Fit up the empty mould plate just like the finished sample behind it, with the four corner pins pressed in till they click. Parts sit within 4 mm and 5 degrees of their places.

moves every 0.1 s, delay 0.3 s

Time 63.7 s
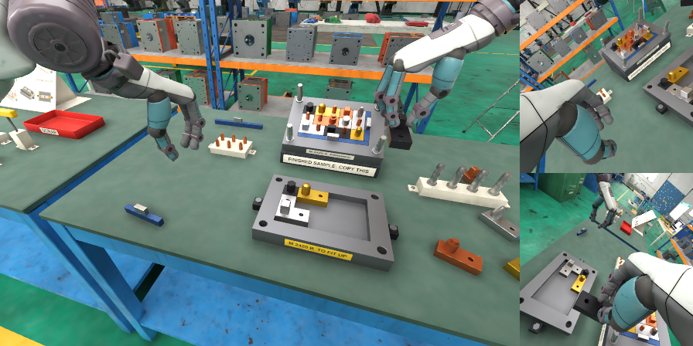C538 R567547355500600501403500526007t521543653i534571655m509571654e646524256 L461561353500600500455500411028t521466653i534417654m509418654e342525285

R475504484498469500500e479506527
R475507485499470500500e479506526
R475508485499470500500e479505524
R475511484498469499500e476506526
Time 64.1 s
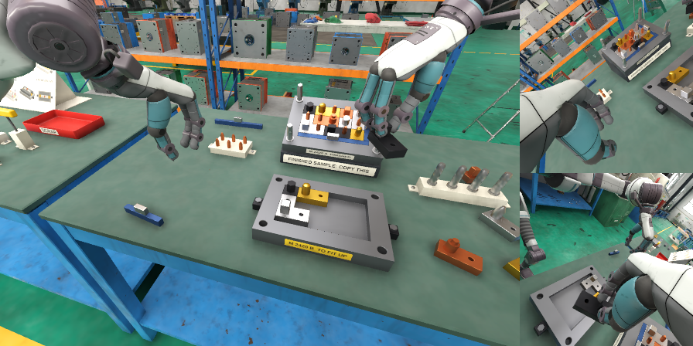C538 R557548349500600501402500481007t521543653i534571655m509571654e639526266 L461561353500600500455500411028t521466653i534417654m509418654e342525285

R475513485499469499500e475506526
R474517485499470499500e476509524
R475521485499470499500e477508521
R476530485499470499500e479500518
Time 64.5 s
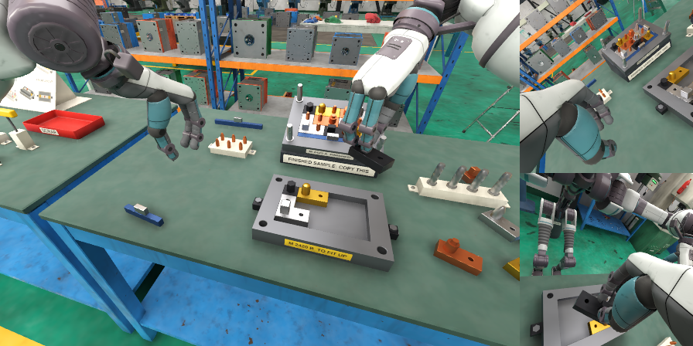C538 R547552342499600501420500440007t521543653i534571655m509571654e631529276 L461561353500600500455500411028t521466653i534417654m509418654e342525285

R477537486499472500500e482492514
R482542488499479499500e486495511
R488540492499486499500e490505508
R494534496499492500500e496515504
